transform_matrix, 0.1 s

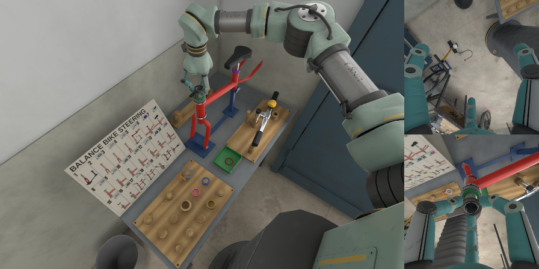R 588 -404 371, 0 0 -100, -82 -58 0, 31, tips 0 -24 146, 21 11 145, -20 11 146. L 408 349 594, 0 0 -100, 0 -100 0, 142, tips 0 82 147, 71 -41 147, -71 -41 147. Base. Camera 246 47 897, 34 -45 -82, -82 -57 -3
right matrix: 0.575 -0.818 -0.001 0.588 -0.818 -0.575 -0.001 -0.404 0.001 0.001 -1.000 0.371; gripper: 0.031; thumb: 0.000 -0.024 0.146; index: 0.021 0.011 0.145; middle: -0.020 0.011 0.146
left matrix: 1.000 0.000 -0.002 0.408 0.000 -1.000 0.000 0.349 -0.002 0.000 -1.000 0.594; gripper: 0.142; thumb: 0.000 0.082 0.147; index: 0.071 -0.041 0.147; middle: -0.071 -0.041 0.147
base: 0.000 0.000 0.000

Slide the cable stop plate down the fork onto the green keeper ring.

right matrix: 0.574 -0.819 0.000 0.588 -0.819 -0.574 -0.001 -0.404 0.001 0.001 -1.000 0.365; gripper: 0.016; thumb: 0.000 -0.009 0.139; index: 0.003 -0.001 0.136; middle: -0.003 -0.001 0.137
left matrix: 1.000 0.000 -0.001 0.408 0.000 -1.000 0.001 0.349 -0.001 -0.001 -1.000 0.594
